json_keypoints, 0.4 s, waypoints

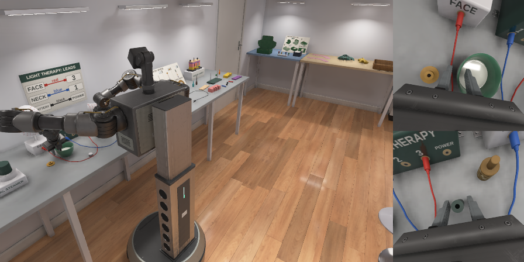R 616 22 48, 44 3 -90, 8 -100 0, 40. L 581 326 50, 43 -9 -90, 7 -99 13, 30. Base. Camera -859 759 909, 54 -68 -49, -78 -62 1
{"right": {"points": [563.3, 17.8, 156.1, 613.2, 52.0, 48.2, 617.9, -8.3, 48.2]}, "left": {"points": [530.1, 336.8, 158.4, 583.3, 301.4, 53.7, 579.6, 351.2, 47.1]}, "base": [0.0, 0.0, 0.000]}

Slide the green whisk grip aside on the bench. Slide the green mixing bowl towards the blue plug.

{"right": {"points": [562.7, 17.8, 155.9, 613.7, 46.8, 48.2, 617.5, -3.4, 48.3]}, "left": {"points": [530.2, 336.3, 159.0, 583.5, 304.8, 53.8, 579.8, 348.7, 48.2]}}
